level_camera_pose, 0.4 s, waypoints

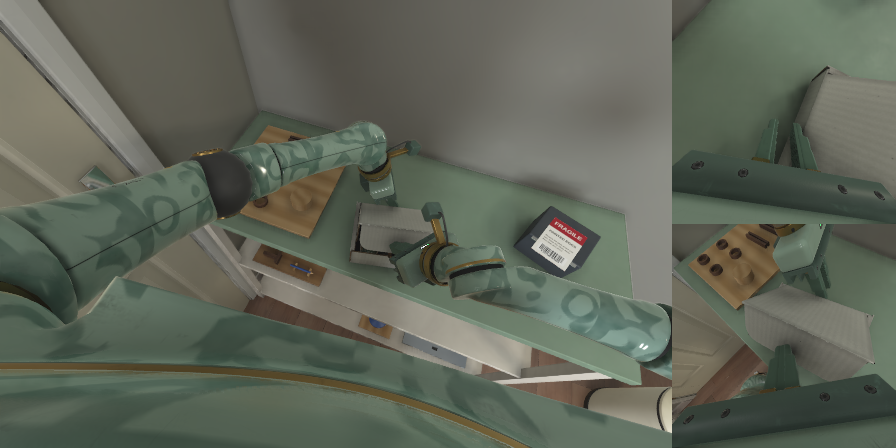R 124 542 256, -33 77 55, 86 -1 52, 0. L 140 602 417, 42 91 0, 4 -2 -100, 18. Base. Head 15 60. Camera 665, 0 87 50, 100 0 0
R531636314467577555586499552000 L535650354542591500504498400018 B500500500 E500500

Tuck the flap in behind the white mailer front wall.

R531639316468577555586499552000 L535651354542591500504498400018
